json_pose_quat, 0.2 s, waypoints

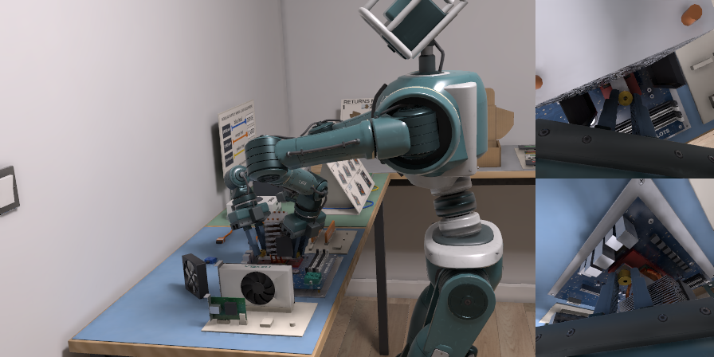R 484 -54 49, -32 24 -92, -59 -81 0, 19. L 380 -47 48, 31 -24 -92, -59 -80 1, 19. Base. Camera -23 1584 638, 27 -94 -22, -96 -26 -8
{"right": {"position": [0.484, -0.054, 0.049], "rotation": [0.064, -0.931, 0.304, 0.192], "gripper": 0.019}, "left": {"position": [0.380, -0.047, 0.048], "rotation": [0.065, 0.931, -0.306, 0.188], "gripper": 0.019}, "base": [0.000, 0.000, 0.000]}

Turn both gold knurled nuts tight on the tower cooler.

{"right": {"position": [0.484, -0.053, 0.049], "rotation": [0.046, -0.955, 0.218, 0.197], "gripper": 0.034}, "left": {"position": [0.379, -0.047, 0.048], "rotation": [0.044, 0.955, -0.220, 0.192], "gripper": 0.034}}
